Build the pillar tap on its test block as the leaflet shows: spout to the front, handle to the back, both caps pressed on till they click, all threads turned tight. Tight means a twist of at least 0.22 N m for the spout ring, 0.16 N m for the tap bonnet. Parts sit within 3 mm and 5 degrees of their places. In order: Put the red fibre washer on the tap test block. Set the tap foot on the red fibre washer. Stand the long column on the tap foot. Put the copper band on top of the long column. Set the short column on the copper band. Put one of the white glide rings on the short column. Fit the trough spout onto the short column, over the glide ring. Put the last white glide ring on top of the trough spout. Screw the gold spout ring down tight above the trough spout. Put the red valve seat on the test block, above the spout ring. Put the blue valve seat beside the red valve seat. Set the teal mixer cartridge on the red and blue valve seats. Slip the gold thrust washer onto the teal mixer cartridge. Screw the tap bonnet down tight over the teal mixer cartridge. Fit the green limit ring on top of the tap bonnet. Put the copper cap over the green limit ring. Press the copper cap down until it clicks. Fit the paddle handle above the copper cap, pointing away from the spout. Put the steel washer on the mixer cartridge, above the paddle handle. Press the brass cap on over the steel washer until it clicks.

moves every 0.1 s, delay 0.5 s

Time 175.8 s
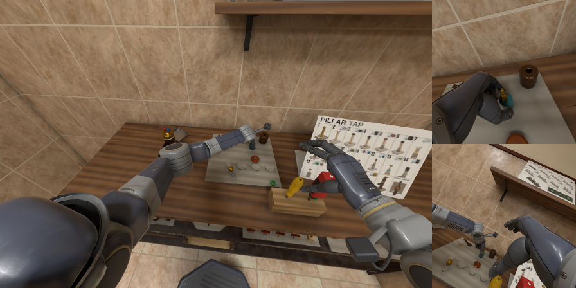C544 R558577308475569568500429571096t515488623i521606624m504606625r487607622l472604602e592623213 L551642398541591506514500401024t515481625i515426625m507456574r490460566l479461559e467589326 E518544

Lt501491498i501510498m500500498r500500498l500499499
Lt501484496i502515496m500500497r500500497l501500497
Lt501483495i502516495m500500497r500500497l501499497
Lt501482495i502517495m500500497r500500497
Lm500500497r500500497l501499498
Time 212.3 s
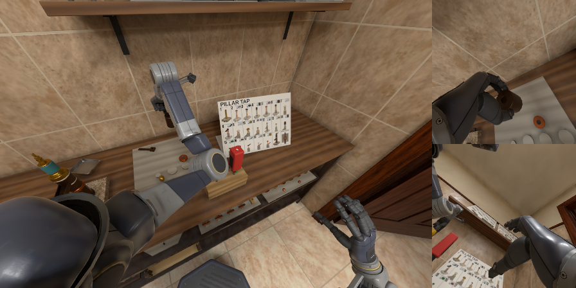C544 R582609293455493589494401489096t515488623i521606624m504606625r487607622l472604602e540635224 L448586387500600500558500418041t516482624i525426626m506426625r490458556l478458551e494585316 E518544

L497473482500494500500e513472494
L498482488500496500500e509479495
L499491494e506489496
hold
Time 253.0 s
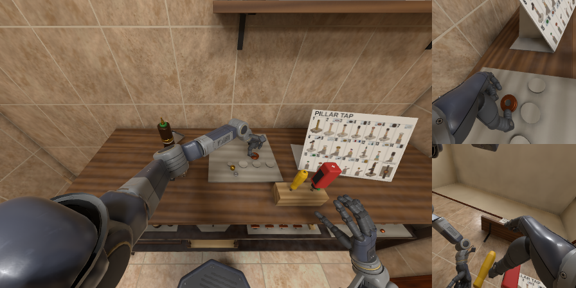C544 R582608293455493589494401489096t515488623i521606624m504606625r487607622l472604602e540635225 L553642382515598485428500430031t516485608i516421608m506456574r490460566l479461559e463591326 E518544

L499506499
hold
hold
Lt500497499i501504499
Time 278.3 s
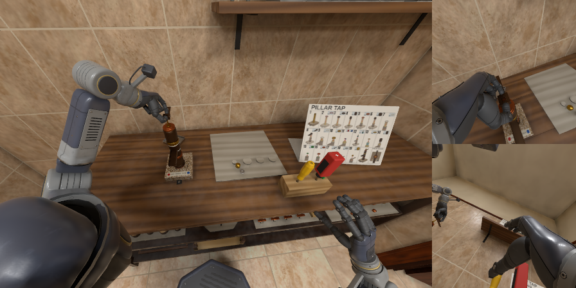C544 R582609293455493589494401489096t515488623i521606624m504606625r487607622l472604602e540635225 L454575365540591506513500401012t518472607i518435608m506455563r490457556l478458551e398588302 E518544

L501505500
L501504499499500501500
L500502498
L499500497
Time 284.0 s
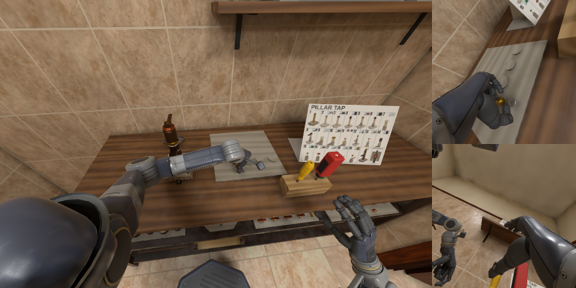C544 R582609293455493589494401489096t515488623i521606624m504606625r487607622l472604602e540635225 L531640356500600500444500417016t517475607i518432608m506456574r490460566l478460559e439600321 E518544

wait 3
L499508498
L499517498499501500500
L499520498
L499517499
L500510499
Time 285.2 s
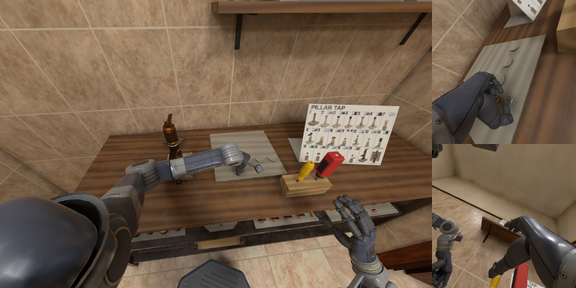C544 R582609293455493589494401489096t515488623i521606624m504606625r487607622l472604602e540635225 L531647356500600499444499417016t517475607i518432608m506456574r490460566l478460559e439602319 E518544

hold
Li500505500
Lt500498500i500505500
Lt500501499i500501499
Lt500499498i501503498m500500498r500500498l501500498
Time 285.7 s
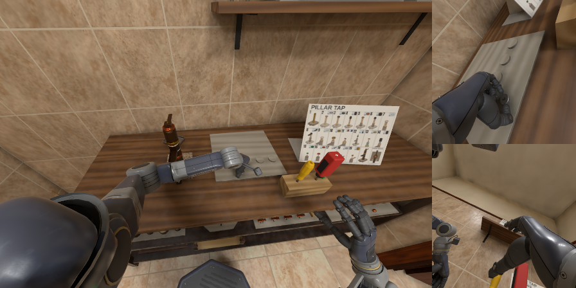C544 R582609293455493589494401489096t515488623i521606624m504606625r487607622l472604602e540635225 L531649356500600499444499417016t517475607i518432608m506456574r490460566l478460559e439604318 E518544

L499500499m500500497r500500497
Lt501497499i501504499m500500497r500500497l501500497
L499494499i500503500m500500497r500500497
L499484499t500499500i500502500m500500497r500500497l500500498
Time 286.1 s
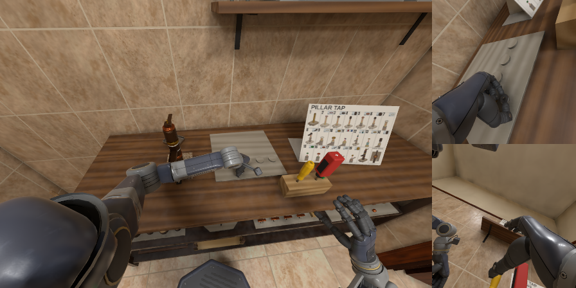C544 R582609293455493589494401489096t515488623i521606624m504606625r487607622l472604602e540635225 L531649356500600500444500417009t517471607i518436608m506456574r490460566l478460559e439604318 E518544

L493473500500501500500t500499499i500503499m500500497r500499498l500499498e494487507
L484463501500502500500e486483507
L474459503500504500500t500498499e478483504
L466462503500505500500e472485500
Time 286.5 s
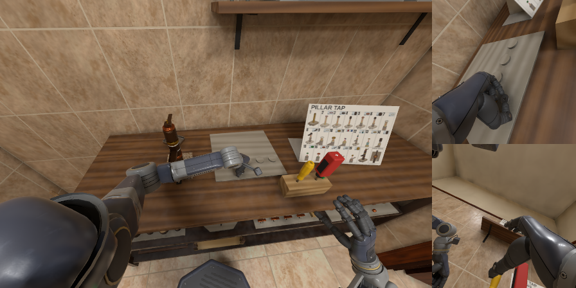C544 R582609293455493589494401489096t515488623i521606624m504606625r487607622l472604602e540635225 L531649356500600499444500417009t517471606i518437607m506456572r490460564l479460558e439604318 E518544

L463464503500505500500t500497499i501505498r500499499e469486496
L462465503499506500500m500500499l500500499e470486494
L462465504499506500500t500497498m500499498r499499498l500500498e471485493
L462465504500506500500t500496498i501506498m500500497r499499497
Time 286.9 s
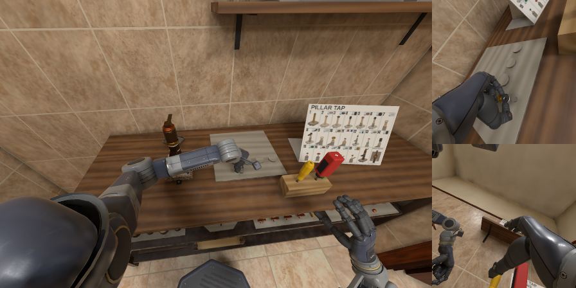C544 R582609293455493589494401489096t515488623i521606624m504606625r487607622l472604602e540635225 L528638356500600500443500418008t518470606i518438608m506456568r490459560l479460555e435599320 E518544

L462465504500505501500m500500497l500499498
L462465503500505501500m500499498r500499498
L462466503500506500500i501506497l500499499
L463466504499506500500e480483491
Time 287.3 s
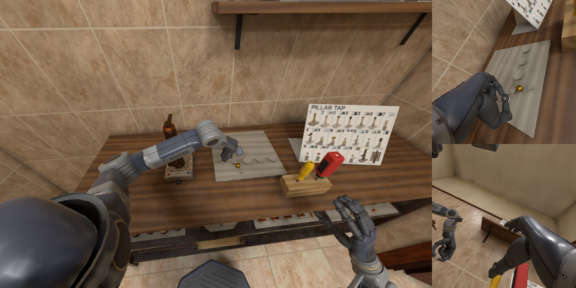C544 R582609293455493589494401489096t515488623i521606624m504606625r487607622l472604602e540635225 L512622358500600500436500423008t518470607i518438608m506456567r490458560l479459554e422593319 E518544

L463465504499505500500
L463465503500505500500
L462465503500505500500
L462465504500505500500
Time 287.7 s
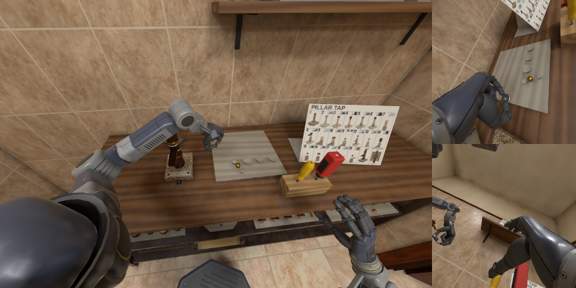C544 R582609293455493589494401489096t515488623i521606624m504606625r487607622l472604602e540635225 L495606360500600500430500429008t518470607i518438609m506456564r490457557l478458552e411587315 E518544

L463465504500506500500e489479495
L463465503500506501500
L466473502500505501500
L472486502500504500500
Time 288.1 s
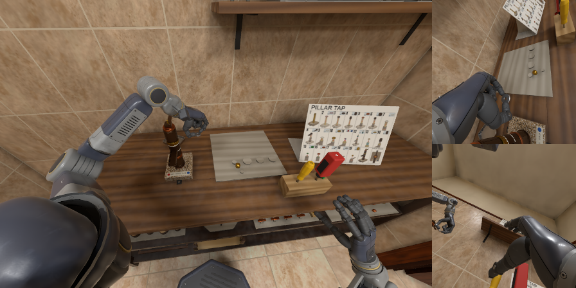C544 R582609293455493589494401489096t515488623i521606624m504606625r487607622l472604602e540635225 L479591362500600500424500435009t518470607i518438608m506455564r490457556l478458551e402580310 E518544

L480500501
L491511500500501500500
L498512499
L501506499
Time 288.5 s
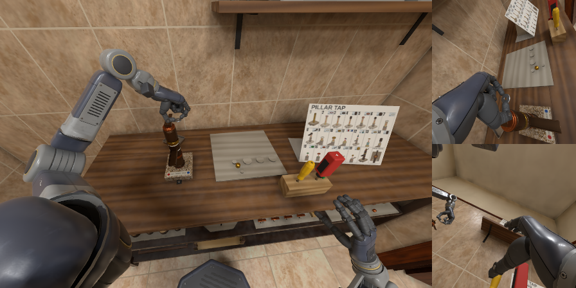C544 R582608293455493589494401489096t515488623i521606624m504606625r487607622l472604602e540635225 L462575364500600500419500442009t518470607i518438608m506455564r490457556l478458551e397572308 E518544

hold
hold
hold
hold
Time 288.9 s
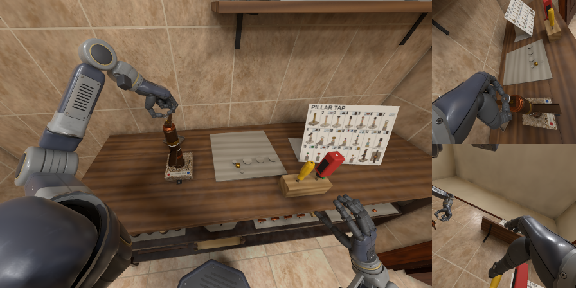C544 R582608293455493589494401489096t515488623i521606624m504606625r487607622l472604602e541635225 L453574365501600500416501445009t518470607i518438608m506455564r490457556l478458551e396572305 E518544

hold
hold
L501499498
hold
hold
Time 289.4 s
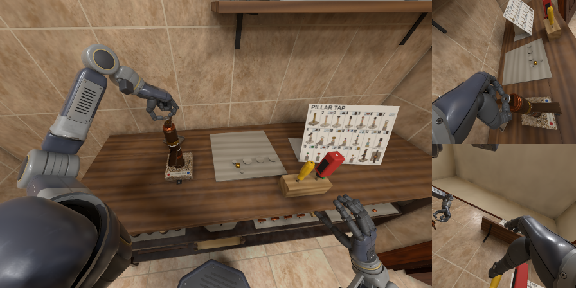C544 R582608293455493589494401489096t515488623i521606624m504606625r487607622l472604602e540635225 L453576366500600500416500445009t518470607i518438608m506455564r490457556l478458551e396574305 E518544

hold
L500500500500500498500
L499501500499500496500
L499501500
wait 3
L501500498501500499500
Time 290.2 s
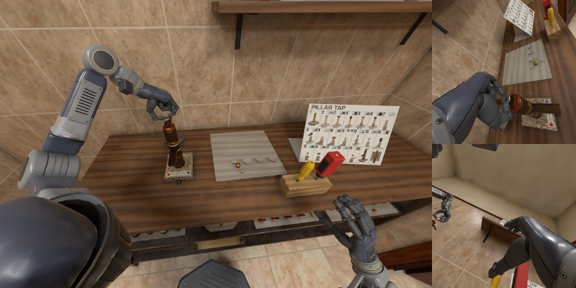C544 R582608293455493589494401489096t515488623i521606624m504606625r487607622l472604602e540635225 L453576366502600500416502445009t518470607i518438608m506455564r490457556l478458551e396574305 E518544

hold
L501503499
L501506499
L501508499
L501507499
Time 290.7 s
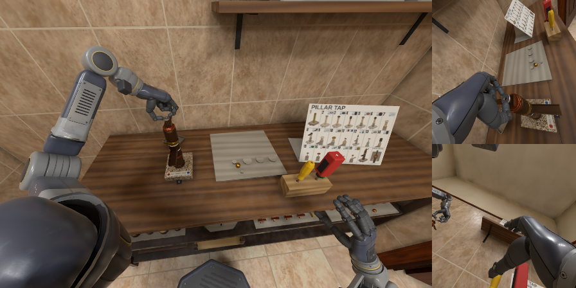C544 R582608293455493589494401489096t515488623i521606624m504606625r487607622l472604602e540635225 L453577366504600499416503445009t518470607i518438608m506455564r490457556l478458551e396575305 E518544

L501504498e498500497
Le498498498
hold
hold
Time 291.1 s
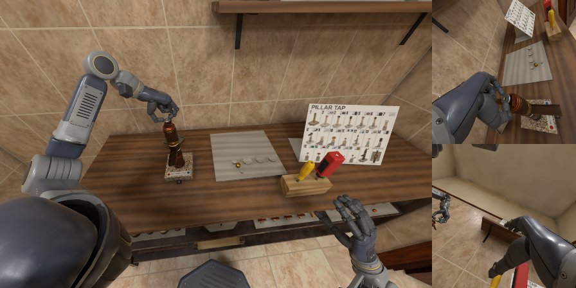C544 R582608293455493589494401489096t515488623i521606624m504606625r487607622l472604602e540635225 L453579366505600500416504445009t518470607i518438608m506455564r490457556l478458551e396577304 E518544

L500498499t499497498i501505497m500500499
Lt500499499i500502499m500500499
L501498499t500501500i500499500m500500501
L501498499t500503500i500498500m500500501
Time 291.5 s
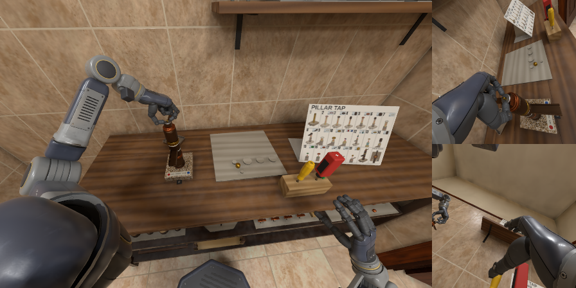C544 R582609293455493589494401489096t515488623i521606624m504606625r487607622l472604602e541635225 L453581366505600500416504445009t518470607i518438608m506455564r490457556l478458551e395578303 E518544

L501497499t500504501i500496500
L501496498t499504500i499494500m500501502r500501502l500501501
L506491498500499500500m500501505l501502505
L513488498500497500500t500501499m500500506r500503504l500501503
L529493498499493499500m500500506r500503504l501502503
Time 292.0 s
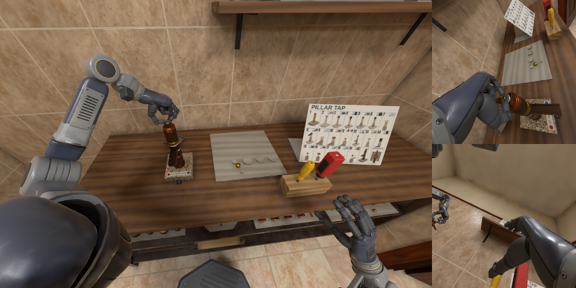C544 R582609293455493589494401489096t515488623i521606624m504606625r487607622l472604602e541635225 L453581366505600500416504445009t518470607i518437608m506455563r490457556l478458551e395578303 E518544

L544501499498489498500m500501505r500503504l501502503
L550507499497488498500m500501504r500500502e514496516
L550509499498487498500r500500502
L548513498498487498500i500501499r500500502l500500501
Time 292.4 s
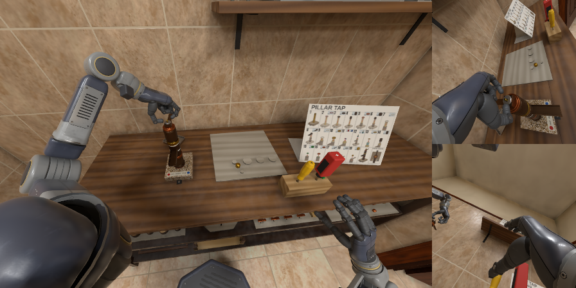C544 R582608293455493589494401489096t515488623i521606624m504606625r487607622l472604602e541635225 L454579366505600500417504445016t517475607i517432608m506456566r490458558l478459553e396576304 E518544

L546518498498489498500r500500502l500500501
L540522498499490498500
L534525499499491499500r500499501l500499501e515507510
L529528499499493499500r500499501e514508508
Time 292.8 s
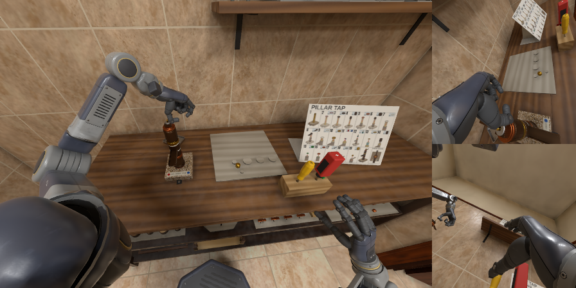C544 R582609293455493589494401489096t515488623i521606624m504606625r487607622l472604602e540635225 L471579366507600497425504433016t517475606i517431608m506457573r490461563l479462557e400575310 E518544

L526531498499493499500r500499501e512514505
L523534498499494499500e512517503
L522535499499495499500e512517502
L522535499500494499500
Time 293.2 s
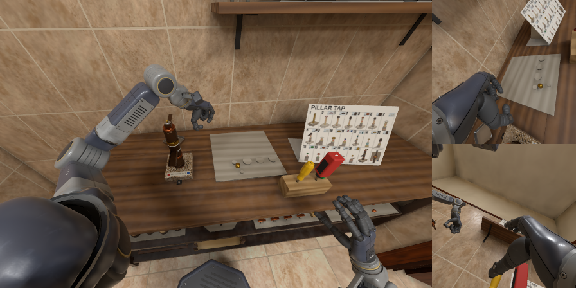C544 R582609293455493589494401489096t515488623i521606624m504606625r487607622l472604602e540635225 L491587365510599496439503421016t517475606i517432607m506457574r490461565l479462558e409576317 E518544

L522535499500494499500
L521535499499494499500
L521534499499494499500
L522534498500495499500e517515501
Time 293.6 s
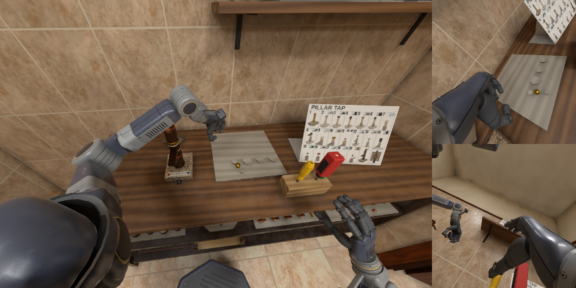C544 R582609293455493589494401489096t515488623i521606624m504606625r487607622l472604602e540635225 L503601365512599495447502415016t517475606i517432607m506457574r490460566l478461559e415581320 E518544

L522535499500495499500e518514501
L522535499499494499500e520515500
L521533499499494499500e520514499
L517527499500496499500
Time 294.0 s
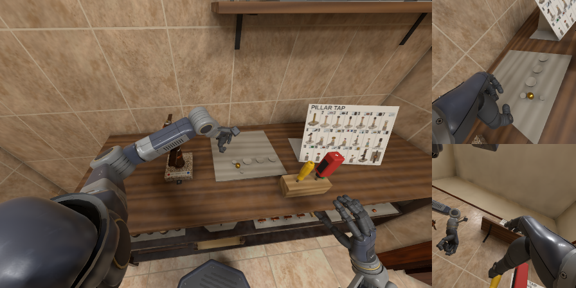C544 R582609293455493589494401489096t515488623i521606624m504606625r487607622l472604602e540635225 L512617365514599494455501411016t517475606i517432607m506457574r490460566l478461559e422589320 E518544

L512520499500497499500
L505510499
L501502498
hold
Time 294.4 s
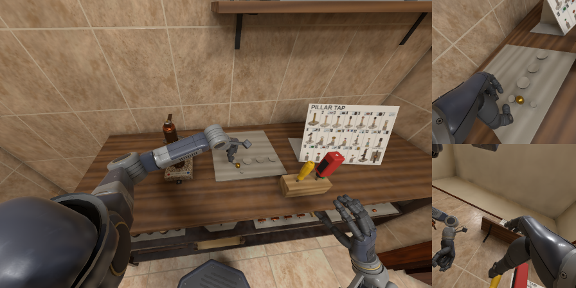C544 R582609293455493589494401489096t515488623i521606624m504606625r487607622l472604602e540635225 L522632365515599494463500407016t517475606i517432607m506457574r490460566l478461559e430596320 E518544

hold
hold
hold
L499499500
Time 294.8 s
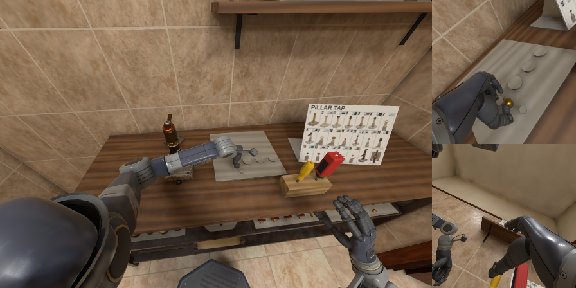C544 R582609293455493589494401489096t515488623i521606624m504606625r487607622l472604602e540635225 L528642365517598494467500406016t517475606i517432607m506457574r490460566l478461559e435600320 E518544

hold
L499499500
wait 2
L500505500
L499511499
L499514499
L499514499
L500513499
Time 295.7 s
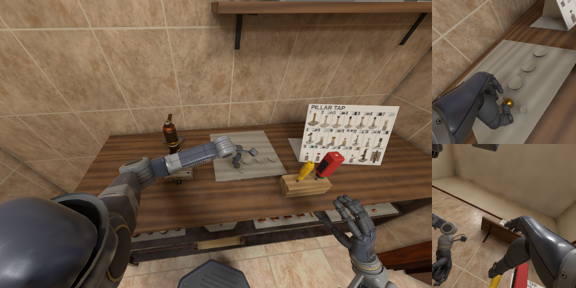C544 R582609293455493589494401489096t515488623i521606624m504606625r487607622l472604602e540635225 L528642365517598494467500406016t517475606i517432607m506457574r490460566l478461559e435600320 E518544

L500511499
L500506499
Le500497502
hold
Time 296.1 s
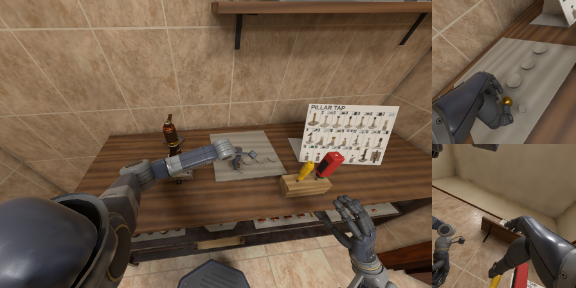C544 R582609293455493589494401489096t515488623i521606624m504606625r487607622l472604602e540635225 L528645365517598494467500406016t517475606i517432607m506457574r490460566l478461559e435602318 E518544

hold
Lt500496500i500504500
Lt500495500
Li500505500
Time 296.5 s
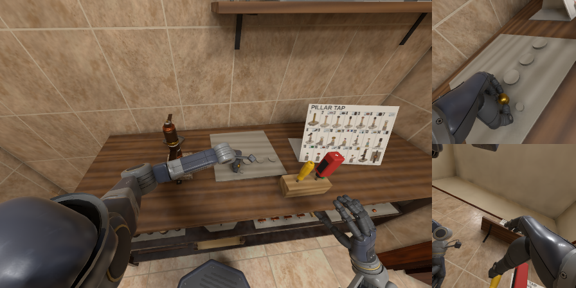C544 R582609293455493589494401489096t515488623i521606624m504606625r487607622l472604602e540635225 L528651365517598494467500406016t517475606i517432607m506457574r490460566l478461559e436604317 E518544

Lt500497500i500505500
Lt500501499i500502499
Lt500496497i501505497m500500498r500500498l501500498
Lt501491496i502509495m500500497r500500497
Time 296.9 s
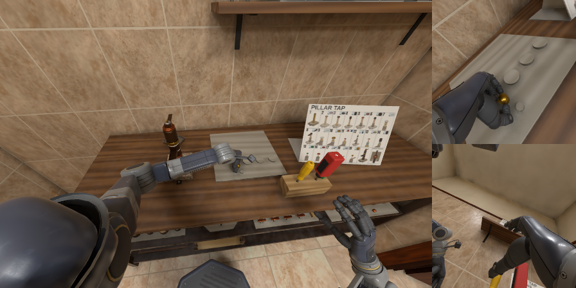C544 R582609293455493589494401489096t515488623i521606624m504606625r487607622l472604602e540635225 L528651365517598494467500406014t517474606i517433607m506457574r490460566l478461559e435603317 E518544

Lt501490496i502509495m500500497r500500497l501500497
Lt501489496i502511495m500500497r500500497
Lm500500497r500500497l501500498
L499497499i502512495m500500497r500500497l500500498
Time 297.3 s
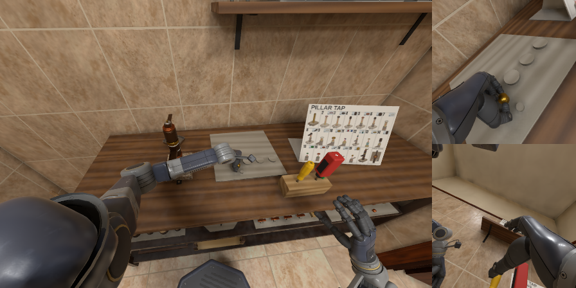C544 R582609293455493589494401489096t515488623i521606624m504606625r487607622l472604602e540635225 L528651365517598494467500406010t517472607i518436608m506457574r490460566l478461559e435603317 E518544

L499489499t501489495m500500497r500500497l500500498
L497479500
L490467500500502500500m500500497r500499497l500499498
L482458499500504500500e483482506
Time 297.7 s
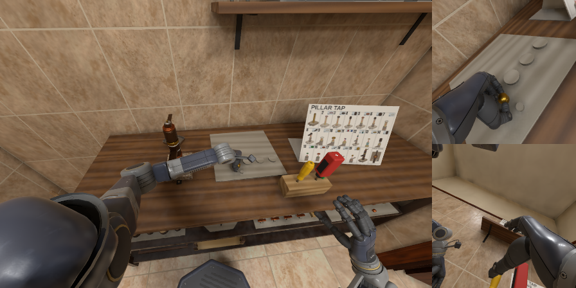C544 R582609293455493589494401489096t515488623i521606624m504606625r487607622l472604602e540635225 L528651365517598494467500406009t517471606i518437607m506457570r490460562l479461556e435603317 E518544

L478455499500505500500e479478506
L476455499500505500500m500499498r499499499l500499499
L475455499500505500500
L475455499499506501500
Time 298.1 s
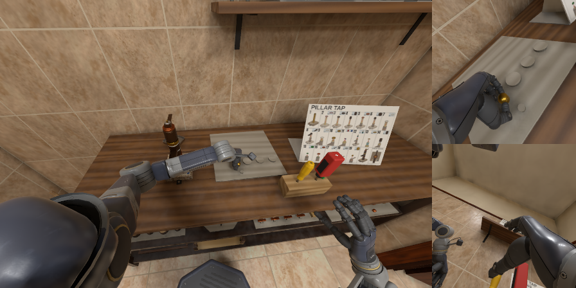C544 R582609293455493589494401489096t515488623i521606624m504606625r487607622l472604602e540635225 L527646365517598494467500405009t517470606i518437608m506456567r490460559l479461554e435602318 E518544

L476455499499506501500t502489495m500499499r500498499l500499499e483477502
L476455499500505500500e484477501
L476455499500505500500e485478500
L475455499500505500500e486478499
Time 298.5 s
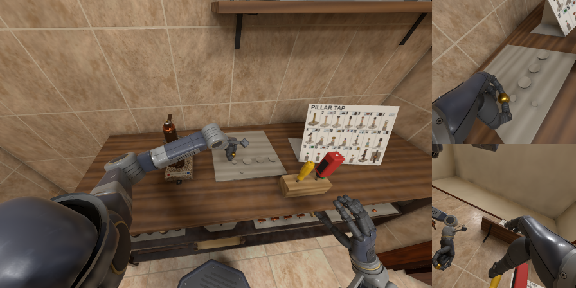C544 R582609293455493589494401489096t515488623i521606624m504606625r487607622l472604602e540635225 L518627365517598494461501408009t517470606i518437608m506456564r490459557l479459552e426594320 E518544

L474456499500505500500e487479498
L472458499499506500500e487480497
L468461500499507500500
L464466499500508500500
